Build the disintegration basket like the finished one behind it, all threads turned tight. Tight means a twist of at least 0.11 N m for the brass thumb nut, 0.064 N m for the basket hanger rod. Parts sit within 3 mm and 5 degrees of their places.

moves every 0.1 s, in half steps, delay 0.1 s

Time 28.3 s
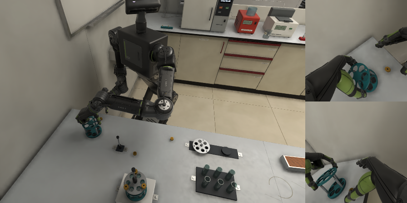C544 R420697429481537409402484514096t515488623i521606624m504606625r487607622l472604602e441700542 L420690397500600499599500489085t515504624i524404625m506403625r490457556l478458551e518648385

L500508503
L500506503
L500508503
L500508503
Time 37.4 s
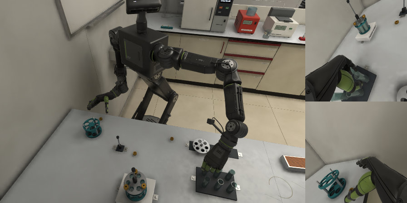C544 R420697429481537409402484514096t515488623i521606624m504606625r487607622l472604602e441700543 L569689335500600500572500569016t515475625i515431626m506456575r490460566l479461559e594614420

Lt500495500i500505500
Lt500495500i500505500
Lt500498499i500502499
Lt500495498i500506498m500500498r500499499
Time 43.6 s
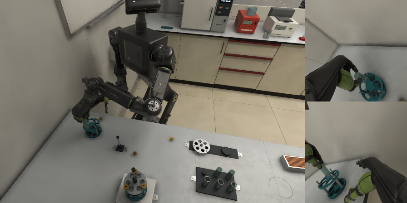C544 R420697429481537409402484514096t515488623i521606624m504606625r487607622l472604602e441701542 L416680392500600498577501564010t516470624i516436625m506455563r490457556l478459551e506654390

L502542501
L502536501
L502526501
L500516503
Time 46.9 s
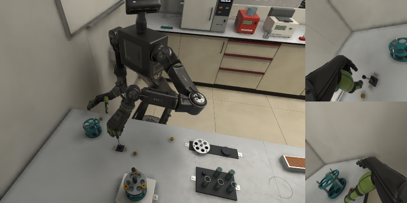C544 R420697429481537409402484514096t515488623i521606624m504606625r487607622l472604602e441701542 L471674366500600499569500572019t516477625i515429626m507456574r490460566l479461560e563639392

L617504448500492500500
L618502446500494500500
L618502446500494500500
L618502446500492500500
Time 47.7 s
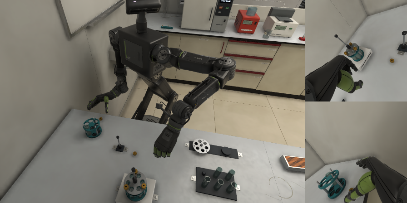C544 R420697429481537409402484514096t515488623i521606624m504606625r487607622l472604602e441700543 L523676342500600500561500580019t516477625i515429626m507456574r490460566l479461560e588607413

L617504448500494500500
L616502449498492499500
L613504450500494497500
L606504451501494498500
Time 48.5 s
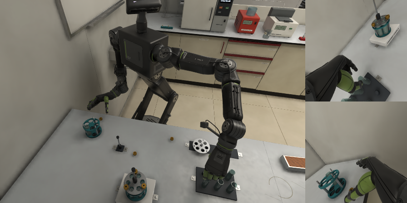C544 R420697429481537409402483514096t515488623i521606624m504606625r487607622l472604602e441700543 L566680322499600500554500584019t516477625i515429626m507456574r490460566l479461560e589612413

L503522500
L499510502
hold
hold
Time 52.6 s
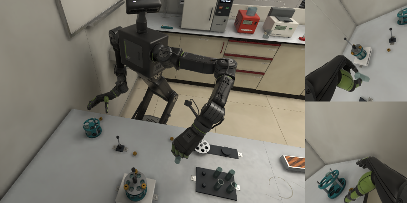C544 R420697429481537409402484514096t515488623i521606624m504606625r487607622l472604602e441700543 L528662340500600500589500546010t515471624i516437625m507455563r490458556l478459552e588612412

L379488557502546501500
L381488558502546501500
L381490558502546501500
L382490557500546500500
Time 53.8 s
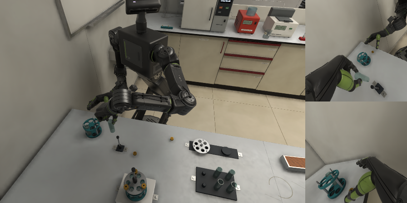C544 R420697429481537409402484514096t515488623i521606624m504606625r487607622l472604602e441701542 L451657376500600501583500444010t515471624i516437625m507455563r490457556l478458551e530636382

L388490559499544502500
L399496553499540502500e380482513
L415506546499534502500
L448526529499520502500
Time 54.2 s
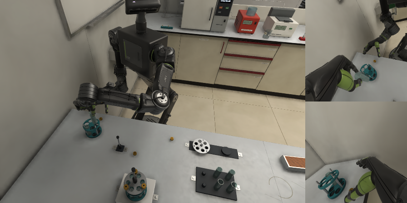C544 R420697429481537409402484514096t515488623i521606624m504606625r487607622l472604602e441700542 L427656388500600500561500421010t515471624i516437625m507455563r490457556l478458551e504634384

L481546513500508500500
L497546503
L502534501
L500516503
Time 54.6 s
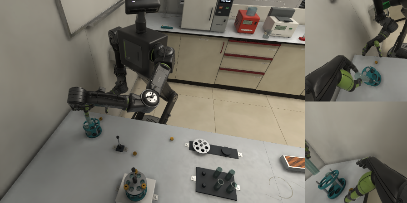C544 R420697429481537409402484514096t515488623i521606624m504606625r487607622l472604602e441700542 L423665390501600501556500417010t515471624i516437625m507455563r490457556l478458551e501638386

hold
hold
hold
hold
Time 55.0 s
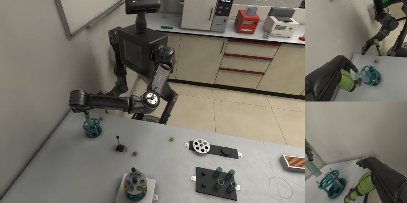C544 R420697429481537409402484514096t515488623i521606624m504606625r487607622l472604602e441700543 L423666390500600501556500417010t515471624i516437625m507455563r490457556l478458551e501638386

Lt502488497
L503498503
hold
L503498503
hold
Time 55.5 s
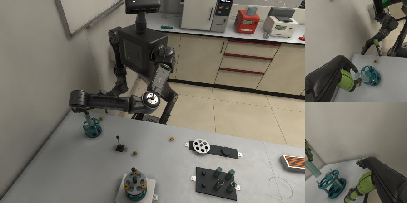C544 R420697429481537409402484514096t515488623i521606624m504606625r487607622l472604602e441700542 L423666390500600501556500417010t516471624i516437625m507455563r490457556l478458551e502639386

hold
hold
L499508504497502500500
L499518504496502502500
L499524504
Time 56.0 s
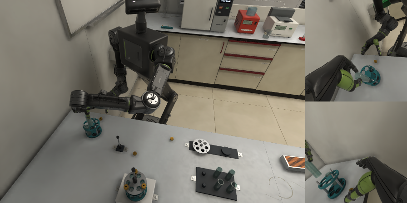C544 R420697429481537409402484514096t515488623i521606624m504606625r487607622l472604602e441700542 L423668390500600499555500417010t516471624i516437625m507455563r490457556l478458551e502640386

L500522503
L500520503
L500518503
L500516503
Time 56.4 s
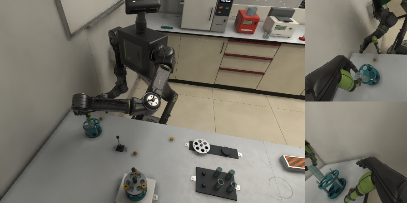C544 R420697429481537409402484514096t515488623i521606624m504606625r487607622l472604602e441700542 L423673390500600499555499417010t516471624i516437625m507455563r490457556l478458551e503642387

L500520503
L502530501
L502538501
L500542503
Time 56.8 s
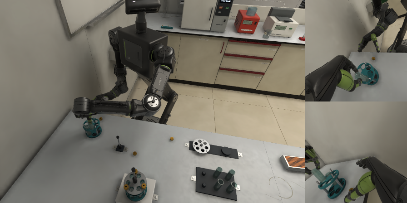C544 R420697429481537409402484514096t515488623i521606624m504606625r487607622l472604602e441700542 L423679390500600499555499417010t516471624i516437625m507455563r490457556l478458551e504645387

L500542503
L500534503
L500524503
L500514503
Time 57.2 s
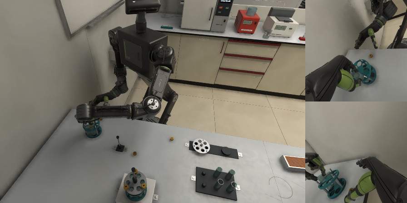C544 R420697429481537409402484514096t515488623i521606624m504606625r487607622l472604602e441700542 L423688390500600499555500417010t516471624i516437625m507455563r490457556l478458551e504649389

L500510503e501498498
hold
hold
hold
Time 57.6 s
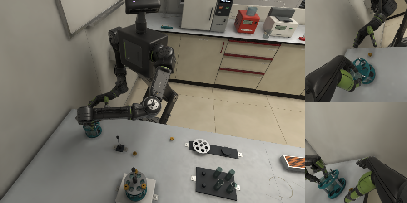C544 R420697429481537409402484514096t515488623i521606624m504606625r487607622l472604602e441701542 L423690391499600499555499417010t516471624i516437625m507455563r490457556l478458551e504649388

Lt501494499i501506499
Lt500501500i500501500
Lt500502500i500498500
Lt500504500i500496500
Lt500505500i500493500m500500502r500501502l500501501
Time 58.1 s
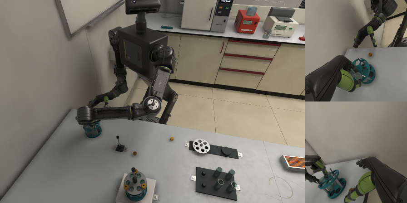C544 R420697429481537409402484514096t515488623i521606624m504606625r487607622l472604602e441701542 L423690390499600499555499417014t516474625i516434626m507455563r490457556l478458551e504649388

Lm500501507r500504504l501503503
Li499496500m500502507r500501505l500502504
Lt499501500m499501507r500501503l501502506
L500490503m499500505r500500506
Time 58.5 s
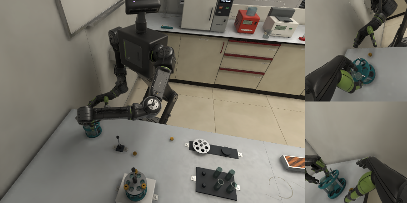C544 R420697429481537409402484514096t515488623i521606624m504606625r487607622l472604602e441701542 L423690390499600499555499417020t516478625i515429626m507457570r490459560l478460555e504649388

L500478503m500500502l501500504
L500464503i500501500m500500502r500501504l500500502
L502456501m500500502r500500502l500500502
L503446500498498499500
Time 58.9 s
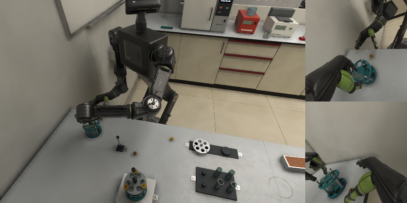C544 R420697429481537409402484514096t515488623i521606624m504606625r487607622l472604602e441701542 L423683390499600499555499417020t515478625i515429626m506457573r490460565l478461559e504646387

L506432500
L531438492500490500500
L571462477502474501500
L602488464502464501500
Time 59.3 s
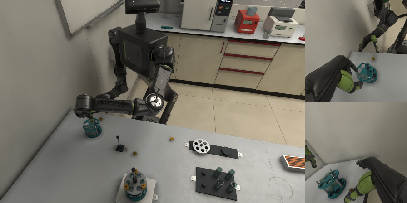C544 R419697429481537409402484514096t515488623i521606624m504606625r487607622l472604602e441701542 L430672388500600499563499423020t515478625i515429626m506457574r490460566l478461560e512643384

L616498458500460500500e638500493
L618504459501458498500e639490504
L615504459503458500500
L613504461502458501500
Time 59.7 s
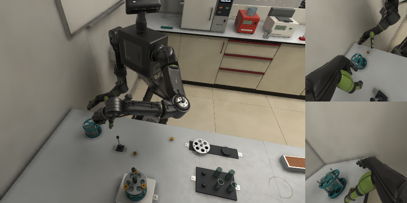C544 R420697429481537409402484514096t515488623i521606624m504606625r487607622l472604602e441700543 L456673378500600499584500446020t515478625i515429626m506457574r490460566l478461560e543642385

L615504459500458500500
L618504459501458498500
L618504459501458498500
L616504461500458500500
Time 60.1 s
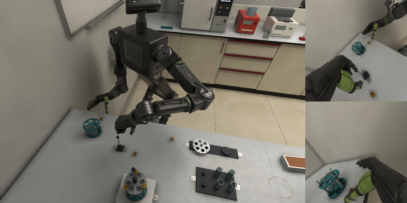C544 R420697429481537409402484514096t515488623i521606624m504606625r487607622l472604602e441700543 L482674369500600500597500476020t515478625i515429626m506457574r490460566l478461560e570632395

L616504461500458500500
L618504459500458500500
L616504458500458500500e552426559
L617504456498458499500e539438555
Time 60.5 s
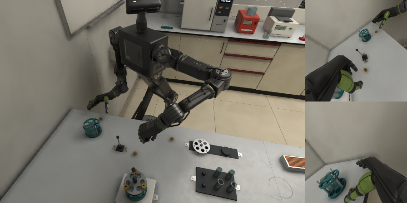C544 R420697429481537409402484514096t515488623i521606624m504606625r487607622l472604602e441700543 L507676359499600500600501508020t515478625i515429626m506457574r490460566l478461560e585614408

L615504459498458499500
L618506459501458498500
L615502459500458500500
L615504459500458500500
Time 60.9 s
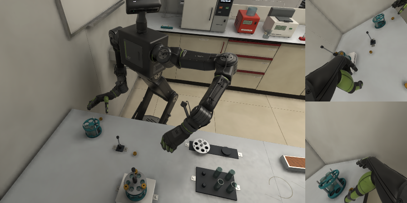C544 R420697429481537409402483514096t515488623i521606624m504606625r487607622l472604602e441700543 L533677350499600500592501540020t515478625i515429626m506457574r490460566l478461560e591604418

L615504459501458498500
L616504458500458497500
L615504459498458499500
L611504461498460499500
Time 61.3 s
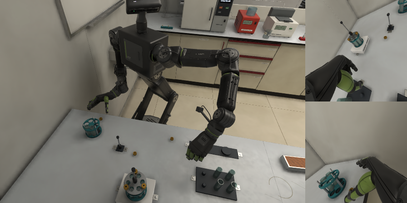C544 R420697429481537409402484514096t515488623i521606624m504606625r487607622l472604602e441700543 L559678341499600500574500567020t515478625i515429626m506457574r490460566l478461560e593603423

L604504463500464500500
L588504468501468498500
L570504474500472497500
L547510483498480499500
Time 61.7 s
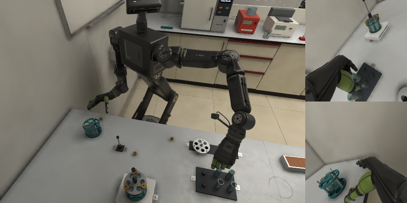C544 R420697429481537409402483514096t515488623i521606624m504606625r487607622l472604602e441700543 L579680333500600500555500583020t515478625i515429626m506457574r490460566l478461560e593605422

L521520491
L504520498
L497508500501500498500
hold
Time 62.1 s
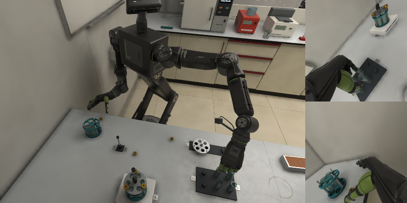C544 R420697429481537409402483514096t515488623i521606624m504606625r487607622l472604602e441700543 L583683332500600500552500585020t515478625i515429626m506457574r490460566l478461560e593607420

hold
L497498503
L499506504
L498520506
L498526506
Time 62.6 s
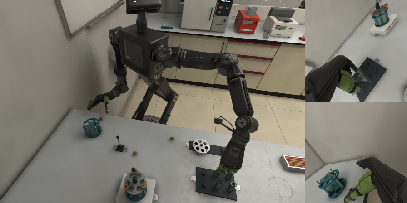C544 R420697429481537409402483514096t515488623i521606624m504606625r487607622l472604602e441700543 L583685332500600500552500585020t515478625i515429626m506457574r490460566l478461560e593608420

L497522503498498499500e503518500
L499514502
hold
hold
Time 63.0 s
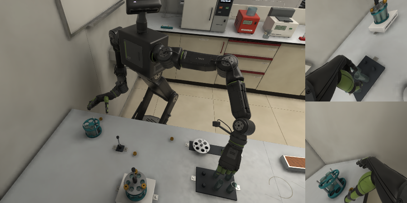C544 R420697429481537409402483514096t515488623i521606624m504606625r487607622l472604602e441701543 L583689333500600500551500586020t515478625i515429626m506457574r490460566l478461560e593610420

hold
hold
L497498500
L494498500
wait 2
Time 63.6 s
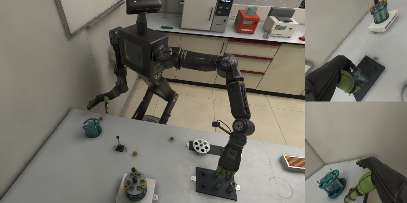C544 R420697429481537409402483514096t515488623i521606624m504606625r487607622l472604602e441701543 L582689333500600500551500586020t515478625i515429626m506457574r490460566l478461560e593610420

hold
Lt500494500i500507500
hold
Li500507500
Lt500495500i500507500
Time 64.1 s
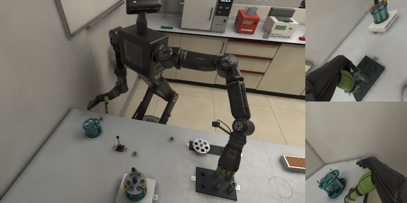C544 R420697429481537409402483514096t515488623i521606624m504606625r487607622l472604602e441701543 L582689333500600500551500586012t515473625i515435626m506457574r490460566l478461560e593610420

Lt500498500i500502500
Lt501495499i501506498m500500499l500500499
Lt501491497i502510496m500500497r500500498l501500498
Lt501488496i502513495r500500497l501500497
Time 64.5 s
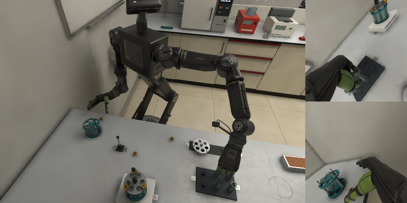C544 R420697429481537409402483514096t515488623i521606624m504606625r487607622l472604602e441701543 L582689333500600500551500586010t515472625i515437626m506456573r490460565l479461559e593610420

L497486500i502511497m500500497
L497466500t501487497i501511497m500500497r500500497l501500497
L499446502m500500497r500500497
L497432503t501488497m500500497l501500498
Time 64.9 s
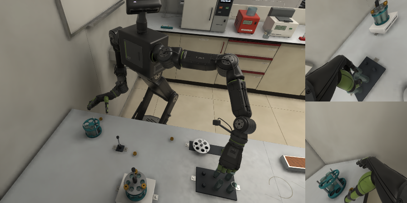C544 R420697429481537409402483514096t515488623i521606624m504606625r487607622l472604602e441701543 L582683332500600500551500586009t515471624i515437625m506456570r490460562l479461556e594608422

L489420506500502500500t500492498i501509498m500500497r500500497l500500498
L475410510500506500500t500495499i501506499m500500497
L446424522500510500500r500499498l500499499
L410456536500516500500
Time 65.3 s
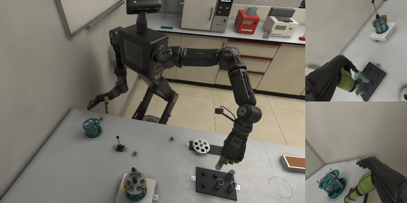C544 R420697429481537409402483514096t515488623i521606624m504606625r487607622l472604602e441700543 L576666335501600500555500584010t515472624i515437626m506456566r491460559l479461554e594600427

L387482545502518501500r499498500l500499500e495468515
L380490547502520501500t501493499i501507498l500499500e492470506
L383492547500522500500t501492498i501508497m500499500r499499500e492476501
L381490548499522502500t501491498i501509497m500499499r500499499l500499499e488478495
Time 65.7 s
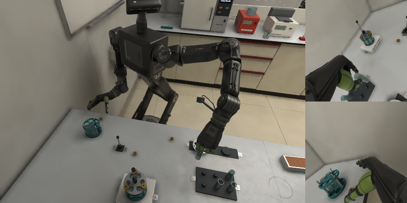C544 R420697429480537409402484514096t515488623i521606624m504606625r487607622l472604602e441700543 L552663345501600500567500574010t515472625i515437626m506456566r490458559l479459553e593593429

L381492548502520501500t500490497i501509497m500499498r500499498l500499498e486482488
L381492548502520501500r500499498e483486480
L380490547499520502500t500494499i501506499
L381492548500520500500m500500501r500501500l501501501
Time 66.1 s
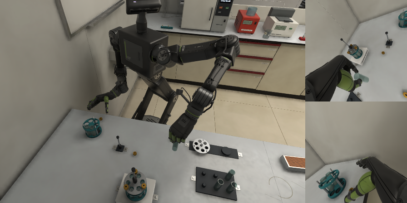C544 R420697429481537409402483514096t515488623i521606624m504606625r487607622l472604602e441701543 L526662355501600500578500563010t515472624i515437625m507455564r490457557l478458552e589589425

L381492548502522501500i501506499r500501501
L381490548500522503500t501493498i501507498e468496454
L381490548499520502500t501492498i501509498e461496447
L381490548500520500500t501491498i501510497m500500499r500499499l500499499e455502442
